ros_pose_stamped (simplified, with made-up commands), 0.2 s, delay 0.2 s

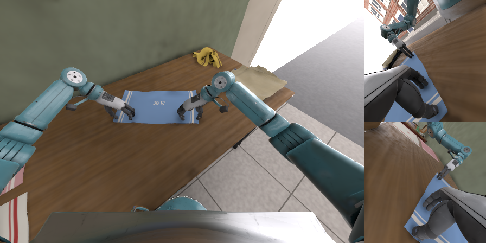R 517 -40 815, 1 0 -100, 1 100 0, 54, tips 15 12 125, 21 81 125, 4 82 125. L 522 282 815, 1 0 -100, 2 100 0, 54, tips 15 -13 124, 21 -81 125, 4 -82 125. Base. Head 0 55. Camera 170 0 1278, 57 0 -82, 0 -100 0
right_pose: {position: {x: 0.5168, y: -0.0401, z: 0.8152}, orientation: {x: 0.007, y: 1.000, z: 0.001, w: 0.005}}
right_gripper: {position: 0.0542}
right_thumb: {thumb_x: 0.0151, thumb_y: 0.0122, thumb_z: 0.1246}
right_index: {index_x: 0.0210, index_y: 0.0814, index_z: 0.1252}
right_middle: {middle_x: 0.0042, middle_y: 0.0815, middle_z: 0.1250}
left_pose: {position: {x: 0.5219, y: 0.2818, z: 0.8153}, orientation: {x: 0.010, y: 1.000, z: 0.001, w: 0.003}}
left_gripper: {position: 0.0537}
left_thumb: {thumb_x: 0.0152, thumb_y: -0.0126, thumb_z: 0.1242}
left_index: {index_x: 0.0212, index_y: -0.0808, index_z: 0.1253}
left_middle: {middle_x: 0.0041, middle_y: -0.0818, middle_z: 0.1251}
base: {forward: 0.0000, left: 0.0000, turn_left: 0.000}
head: {pan: -0.001, tilt: 0.960}

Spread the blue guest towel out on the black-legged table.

right_pose: {position: {x: 0.5167, y: -0.0407, z: 0.8109}, orientation: {x: 0.007, y: 1.000, z: 0.001, w: 0.004}}
right_gripper: {position: 0.0538}
right_thumb: {thumb_x: 0.0150, thumb_y: 0.0131, thumb_z: 0.1236}
right_index: {index_x: 0.0210, index_y: 0.0812, index_z: 0.1261}
right_middle: {middle_x: 0.0042, middle_y: 0.0813, middle_z: 0.1260}
left_pose: {position: {x: 0.5217, y: 0.2814, z: 0.8109}, orientation: {x: 0.010, y: 1.000, z: 0.001, w: 0.003}}
left_gripper: {position: 0.0546}
left_thumb: {thumb_x: 0.0154, thumb_y: -0.0122, thumb_z: 0.1242}
left_index: {index_x: 0.0210, index_y: -0.0831, index_z: 0.1256}
left_middle: {middle_x: 0.0041, middle_y: -0.0819, middle_z: 0.1250}
base: {forward: -0.0001, left: 0.0000, turn_left: 0.000}
